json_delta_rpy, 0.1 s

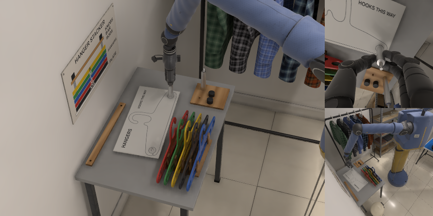R 39 -1065 899, 0 -1 -100, -65 -76 1, 12, tips 0 -17 176, 15 18 177, -15 17 177. Base. Camera 1211 302 2504, -45 -55 -71, -75 66 -3

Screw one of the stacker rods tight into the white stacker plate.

{"arm": {"position": {"x": 0.5, "y": -0.8, "z": -0.1}, "rotation": {"roll": 0.0, "pitch": 0.0, "yaw": -11.1}, "grip": 0.00, "thumb": {"thumb_x": 0.0, "thumb_y": -1.1, "thumb_z": 0.6}, "index": {"index_x": 0.0, "index_y": 1.2, "index_z": 1.1}}}
